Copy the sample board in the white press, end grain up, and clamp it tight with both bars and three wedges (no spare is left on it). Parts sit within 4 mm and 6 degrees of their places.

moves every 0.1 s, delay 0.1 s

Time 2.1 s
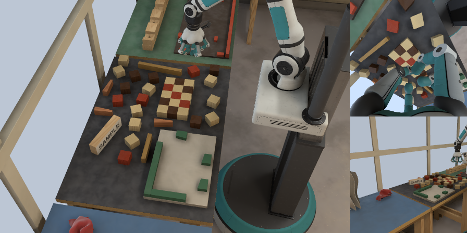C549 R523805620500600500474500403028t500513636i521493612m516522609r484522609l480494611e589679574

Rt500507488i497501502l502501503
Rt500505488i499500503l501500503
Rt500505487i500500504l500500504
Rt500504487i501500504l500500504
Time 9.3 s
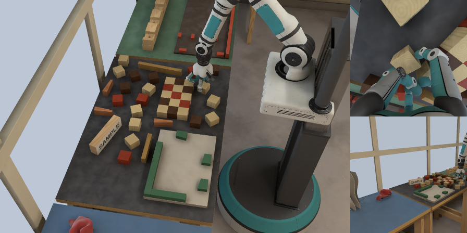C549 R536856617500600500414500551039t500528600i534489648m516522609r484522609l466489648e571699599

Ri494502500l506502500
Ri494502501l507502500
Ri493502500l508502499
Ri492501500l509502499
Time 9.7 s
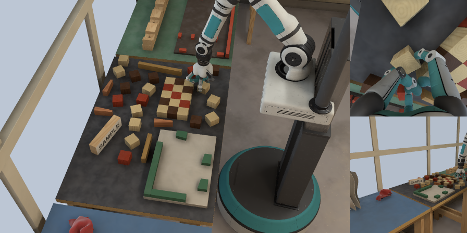C549 R536855617500600500414500551039t500528600i532490649m516522609r484522609l469490649e571699598

Ri491501498
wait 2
R501486500
R501472500
R500466497500499500500
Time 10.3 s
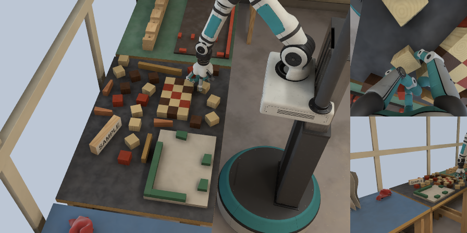C549 R536855617500600500414500551039t500528600i531491651m516522609r484522609l469491651e573697598

R498469490500496500500
R493478472500489500500
R487488454500483500500
R484494443499480499500
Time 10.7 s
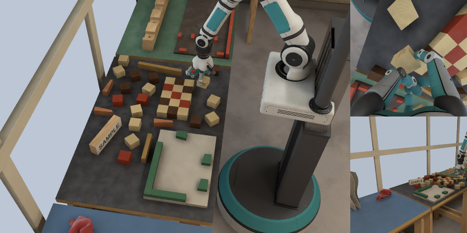C549 R534841612499600500410499544039t500528600i531491651m516522609r484522609l469491651e580689590

R484496440499478499500
R483497440499478500500
R483498439499478501500
R484498439499477500500
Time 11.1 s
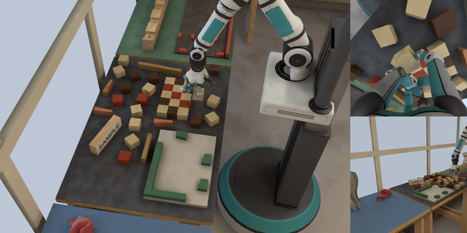C549 R528839589500600500402500518039t500528600i531491651m516522609r484522609l469491651e577688577

R484497440499477500500
R483497440499478500500
R482498440499478501500
R482498440499477501500
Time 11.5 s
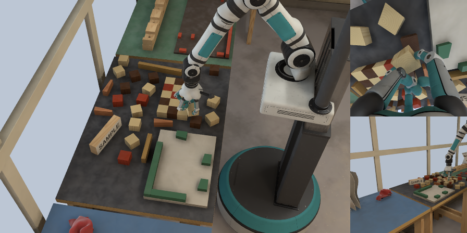C549 R520838562500600500401500483039t500528600i531491651m516522609r484522609l469491651e574690563

R483497440499477500500
R483497439499478500500
R483497439499478500500
R483497440499478500500
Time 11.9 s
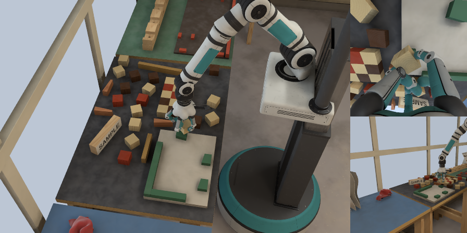C549 R510837532500600501415500448039t500528600i531491651m516522609r484522609l469491651e571694550

R483497440499478500500
R484497440499478500500
R484497440499478501500
R483497441499478501500
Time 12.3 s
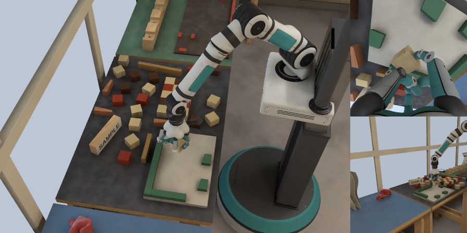C549 R503837509501600501434501425039t500528600i531491651m516522609r484522609l469491651e568702538

R483497441499477500500
R484497441499478500500
R485499445499480501500
R489504459499485501500
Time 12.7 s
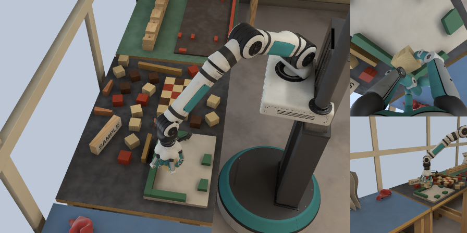C549 R494836479501600500467501406039t500528600i531491651m516522609r484522609l469491651e564715526

R494509476499491500500
R498507490499496500500
hold
R501498501499500501500
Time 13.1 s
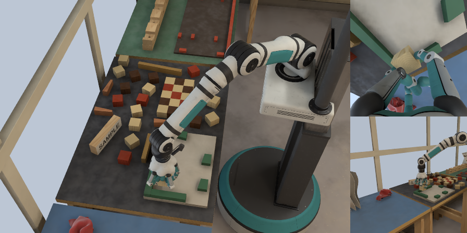C549 R490839466501600500483500402039t500528600i531491651m516522609r484522609l469491651e562726519

hold
hold
hold
hold
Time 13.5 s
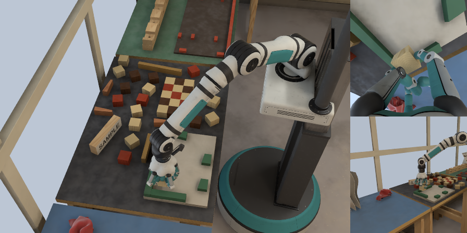C549 R490839466500600499483499401039t500528600i531491651m516522609r484522609l469491651e562726519

R501498502
R500498502
hold
hold
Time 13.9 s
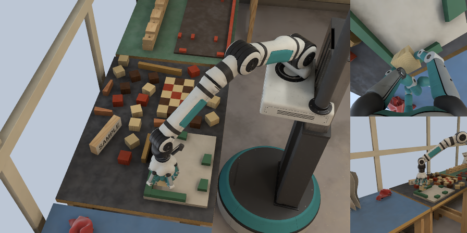C549 R490839466500600499483499402039t500528600i531491651m516522609r484522609l469491651e562726520

hold
R502507500
R502517500
R502520499
R501518498
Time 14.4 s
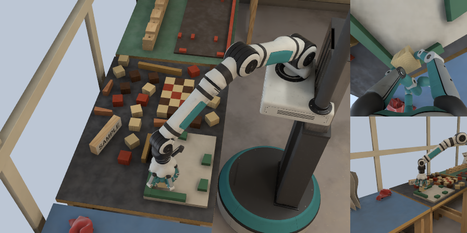C549 R490842466500600499483499402039t500528600i531491651m516522609r484522609l469491651e561728519

R501514498
R501510499
R501504500
hold
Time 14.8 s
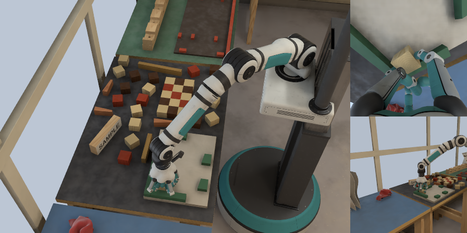C549 R490850465500600499483499402039t500528600i531491651m516522609r484522609l469491651e560733518

hold
Ri505498500l492497500
Ri508497500l493498500
hold
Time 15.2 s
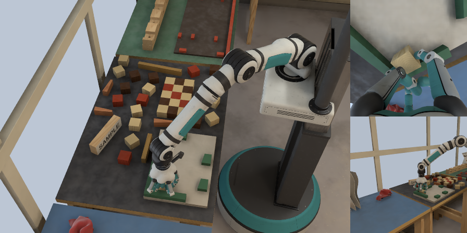C549 R490850465500600499483499402039t500528600i532490651m516522609r484522609l468491651e560734517

R502499501500501500500i506498499l495498499
Rl496498499
Ri503499498l496498498
Ri501499498l498499498
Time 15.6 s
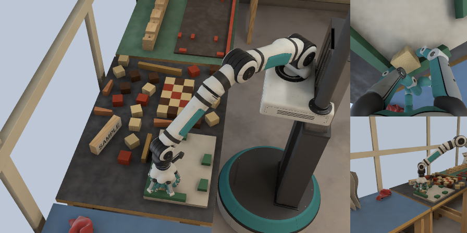C549 R490850465500600499482499402039t500528600i539488650m516522609r484522609l461488650e560734517

Rl500499498
Ri499500498l502500498
hold
hold
R494498501501500506500
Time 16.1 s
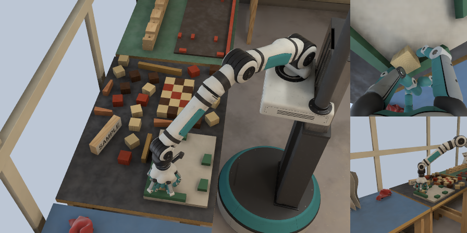C549 R490850465500600499482499402039t500528600i539487648m516522609r484522609l461487647e560734517

R488497501502500512500
R485497502502500509500
R485498502
R490499502
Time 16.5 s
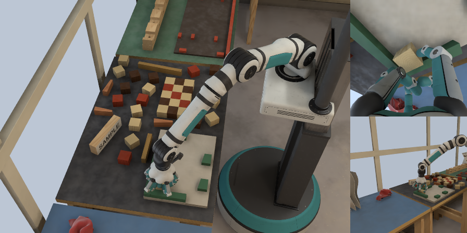C549 R485850465489599502482500402039t500528600i539487647m516522609r484522609l462488647e561733517

Ri499500499
R501498501
Ri497501499
R502497501
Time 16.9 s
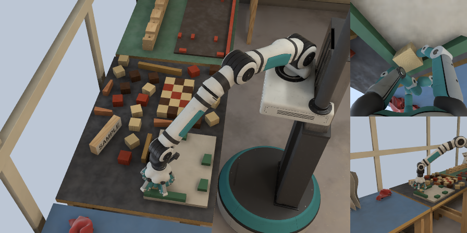C549 R482850466489599502482500402039t500528600i539487646m516522609r484522609l462488647e560735517

R505487501500500499500i497501500
R509477502499499497500
R511475507499496495500i500500501
R511481516500493494500i501499500
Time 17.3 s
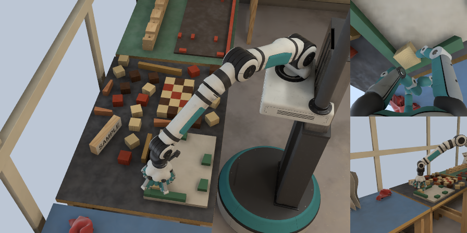C549 R484845466491600501482500402039t500528600i537488646m516522609r484522609l462488647e561731518

R516489532500486495500i502499500
R522496547500478497500
R526499554500475499500
R528501556501474499500
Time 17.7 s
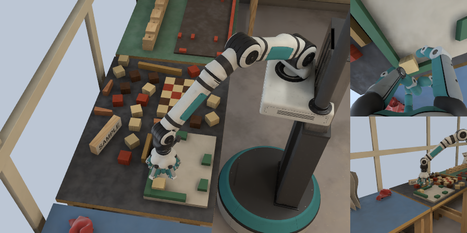C549 R491840479497600500504500400038t500528600i538487647m516522609r484522609l462488647e563718525

R527501556501473499500
R527501556501473499500
R527502556501473499500
R527502556501473499500
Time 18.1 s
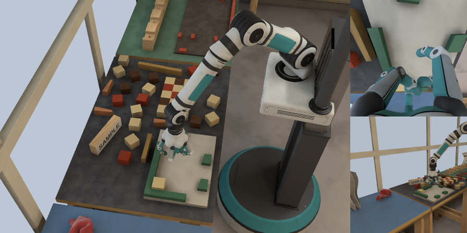C549 R503841503498600500543500410039t500528600i539487647m516522609r484522609l462488647e567704536

R527501556501474500500
R527501556501474500500
R527501556501473499500
R526502556500473499500
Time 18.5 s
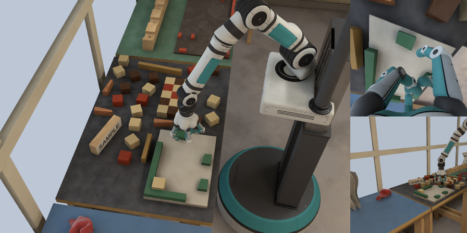C549 R513842524499600500571501430039t500528600i539487647m516522609r484522609l462488647e571696547

R526502554500474500500
R525503551501476500500
R519507538501481500500
R512510524501488500500
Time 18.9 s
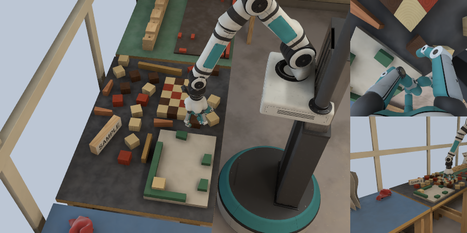C549 R526843551499600499595500467039t500528600i539487647m516522609r484522609l462488647e573691559

R506507511501494500500
hold
R502499501
hold
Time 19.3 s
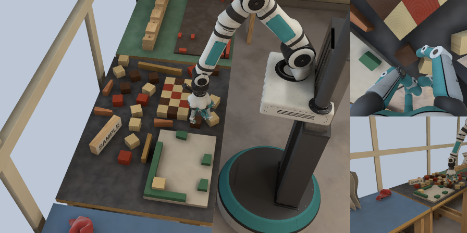C549 R529847557499600500598501479039t500528600i539487647m516522609r484522609l462488647e572691562

hold
hold
R501509500
R501518500
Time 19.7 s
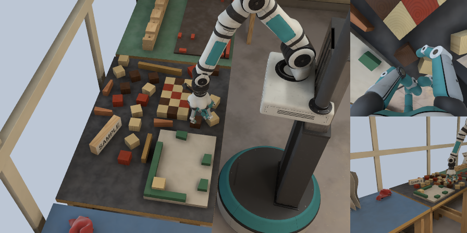C549 R529847557499600500598501479039t500528600i539487647m516522609r484522609l462488647e572691562

R500521500
R501517501
R502509501
R501502501
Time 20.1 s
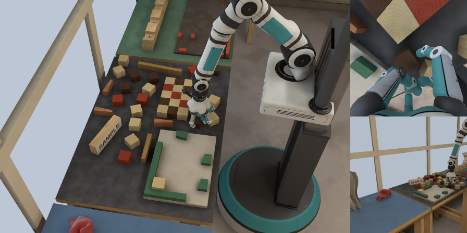C549 R529854557500600500598500479039t500528600i539487647m516522609r484522609l462488647e566697561

hold
hold
Ri495502502l505502501
hold
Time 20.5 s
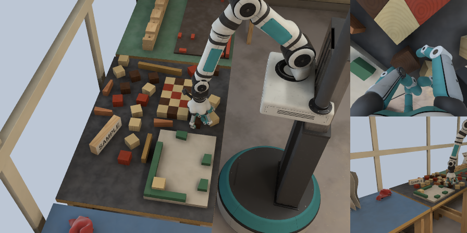C549 R529856557500600500598501478038t500528600i539487647m516522609r484522609l462488647e565698561

Ri495502501l506502501
Ri494502501l506501501
Ri493502500l506502501
Ri493502500l507502500
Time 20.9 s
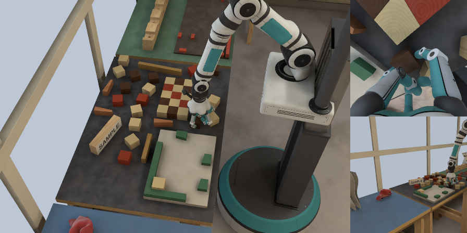C549 R529856557499600500598501478039t500528600i533489648m516522609r484522609l467490648e565698561

Ri492503499l507502500
Ri491503499l508502499
Ri491502498l509502498
hold
hold
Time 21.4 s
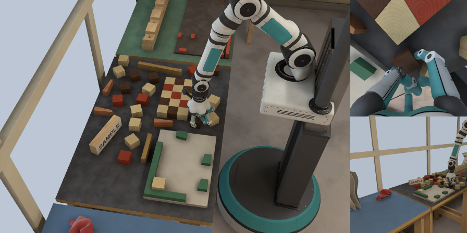C549 R529855557499600500598501478039t500528600i531491650m516522609r484522609l469491650e565697561

R502486500
R502472500500501499500
R500466497500502499500
R497469491500505500500
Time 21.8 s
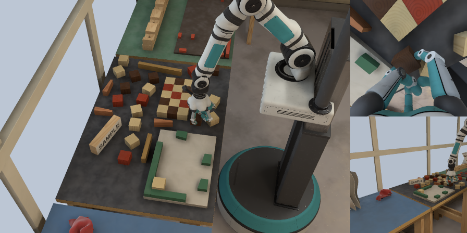C549 R529848557500600500597500477039t500528600i531491650m516522609r484522609l469491650e570693562

R489477475500514500500
R481486459500523500500
R476493448500529500500
R476495445499531500500
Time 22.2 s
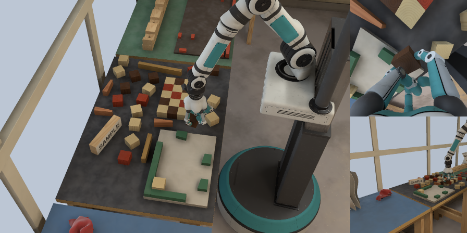C549 R522839543500600501588500453039t500528600i531491650m516522609r484522609l469491650e575690557

R476496444499531500500
R476495444500532500500
R475496444500532500500
R475496444499532500500
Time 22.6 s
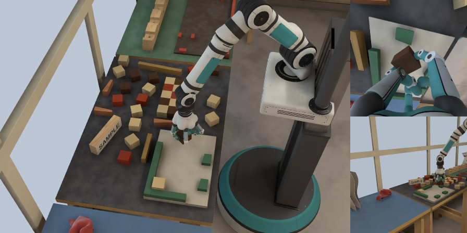C549 R511838518500600501557501418039t500528600i531491650m516522609r484522609l469491650e571696545

R475496444499532500500
R475495445500531501500
R476496445500531501500
R478497449499529501500
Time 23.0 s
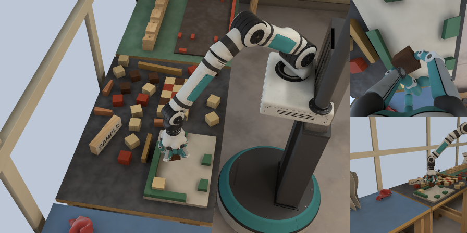C549 R499837493501600501513501401039t500528600i531491650m516522609r484522609l469491650e567706533

R484504462499521501500
R491509478499513500500
R497506491499507500500
R500501498
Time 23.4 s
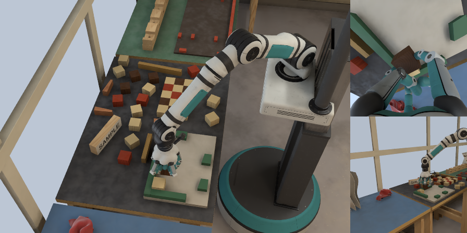C549 R492839479501600501484501401039t500528600i531491650m516522609r484522609l469492650e563718525

hold
hold
R501508501
R501517501
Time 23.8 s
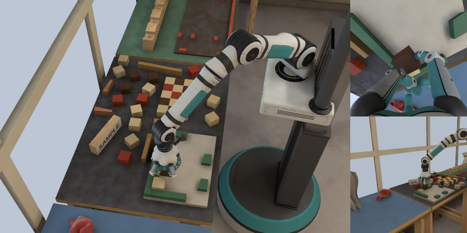C549 R492839478501600500483500401039t500528600i531491650m516522609r484522609l469492650e562719525

R501519501500499500500
R501516499
R502513499
R502510499
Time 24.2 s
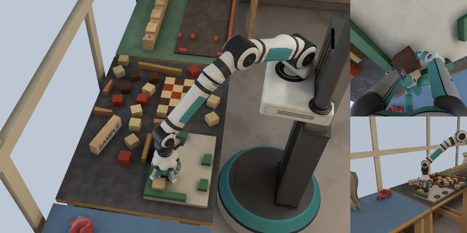C549 R492848478501600500484500401039t500528600i531491650m516522609r484522609l469492650e560724523

R501505500
hold
hold
hold
Ri508498500l492498500
